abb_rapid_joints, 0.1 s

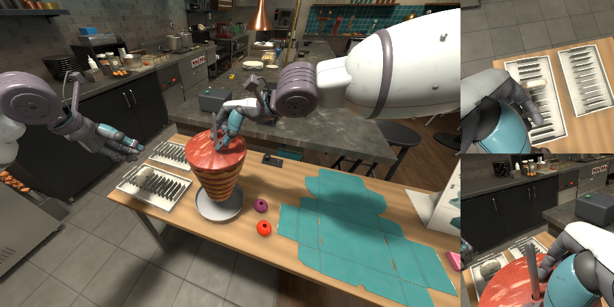R joints 145 40 -117 122 81 -26 78, 610 88 331, -25 52 -82, 91 43 0, 24, tips 22 27 153, 22 89 155, 8 55 93. L joints 45 73 -4 127 79 -90 130, 595 360 278, 27 -71 -65, -20 -70 68, 36, tips 22 -30 153, 30 -86 155, 6 -87 154. Torso joints 432. Base. Head 6 41. Camera 222 9 623, 75 8 -66, 10 -99 0
T_ROB_R: MoveAbsJ [145.0,39.8,-116.6,122.1,81.3,-25.6,78.4], vmax, fine, tool0;
T_ROB_R: g_MoveTo 23.7;
T_ROB_R: Set_thumb [22.1,27.4,153.3];
T_ROB_R: Set_index [22.1,88.5,154.7];
T_ROB_R: Set_middle [8.5,54.6,93.1];
T_ROB_L: MoveAbsJ [45.1,73.0,-3.5,127.3,79.2,-90.5,130.2], vmax, fine, tool0;
T_ROB_L: g_MoveTo 36.0;
T_ROB_L: Set_thumb [21.7,-30.1,153.2];
T_ROB_L: Set_index [29.8,-86.4,154.5];
T_ROB_L: Set_middle [5.6,-86.7,154.3];
Set_torso [431.8];
Set_base [0.0,0.0,0.0];
Set_head [5.8,41.3];

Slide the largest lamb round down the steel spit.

T_ROB_R: MoveAbsJ [143.8,39.7,-116.7,122.1,78.7,-25.6,79.9], vmax, fine, tool0;
T_ROB_R: g_MoveTo 29.0;
T_ROB_R: Set_thumb [20.5,24.0,153.3];
T_ROB_R: Set_index [21.4,91.3,154.7];
T_ROB_R: Set_middle [8.4,54.8,92.5];
T_ROB_L: MoveAbsJ [37.8,76.0,-3.0,128.6,68.6,-86.4,128.2], vmax, fine, tool0;
T_ROB_L: g_MoveTo 36.3;
T_ROB_L: Set_thumb [21.8,-29.8,153.2];
T_ROB_L: Set_index [29.8,-86.6,154.6];
T_ROB_L: Set_middle [5.6,-86.0,153.9];
Set_base [-0.1,-0.1,0.0];
Set_head [5.9,41.2];
